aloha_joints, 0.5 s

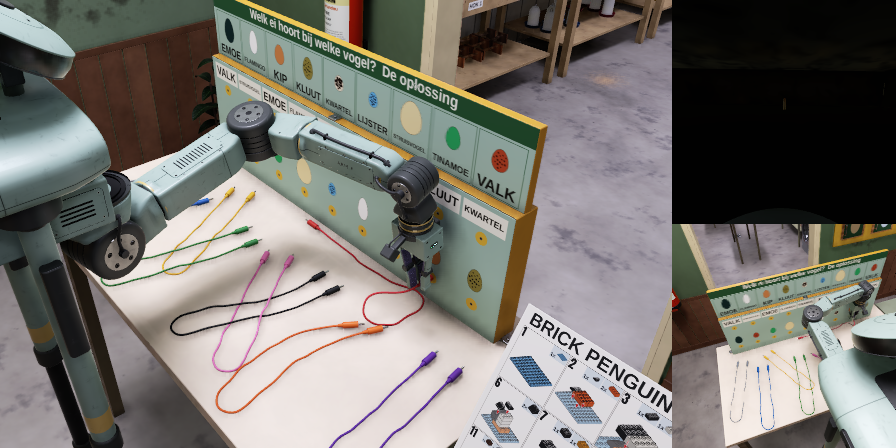R joints -12 103 90 92 -93 -88 -81, 715 -312 72, 17 0 -98, 2 -100 0, 12. Torso joints 603. Base. Camera -58 -990 922, 52 63 -58, 77 -64 0
[-0.204, 1.804, 1.563, 1.599, -1.631, -1.545, -1.415, 0.10, 0.603, 0.000, 0.000, 0.000]

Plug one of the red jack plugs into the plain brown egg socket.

[-0.210, 1.811, 1.563, 1.608, -1.635, -1.536, -1.420, 0.00, 0.604, 0.000, 0.000, 0.000]
